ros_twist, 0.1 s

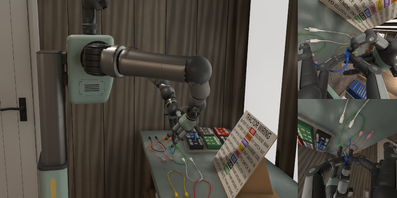R 488 3 148, 1 64 -77, -91 -32 -28, 5, tips 0 -15 129, 23 88 140, 0 8 131, -23 88 140. L 483 21 164, 8 -77 -64, -3 -64 77, 4, tips 0 12 144, 23 -90 139, 0 -10 146, -23 -92 138. Base. Camera -35 -1415 606, 23 95 -19, 97 -24 1

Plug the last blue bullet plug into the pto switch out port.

right_twist: {linear: {x: 0.000, y: 0.000, z: 0.000}, angular: {x: 0.00, y: 0.00, z: 0.00}}
right_gripper: {position: 0.000}
right_thumb: {thumb_x: 0.000, thumb_y: 0.000, thumb_z: 0.000}
right_index: {index_x: 0.000, index_y: 0.000, index_z: 0.000}
right_middle: {middle_x: 0.000, middle_y: 0.000, middle_z: 0.000}
right_ring: {ring_x: 0.000, ring_y: 0.000, ring_z: 0.000}
left_twist: {linear: {x: 0.000, y: 0.000, z: 0.000}, angular: {x: 0.00, y: 0.00, z: 0.00}}
left_gripper: {position: 0.000}
left_thumb: {thumb_x: 0.000, thumb_y: 0.000, thumb_z: 0.000}
left_index: {index_x: 0.000, index_y: 0.000, index_z: 0.000}
left_middle: {middle_x: 0.000, middle_y: 0.000, middle_z: 0.000}
left_ring: {ring_x: 0.000, ring_y: 0.000, ring_z: 0.000}
cmd_vel: {linear: {x: 0.000, y: 0.000}, angular: {z: 0.00}}
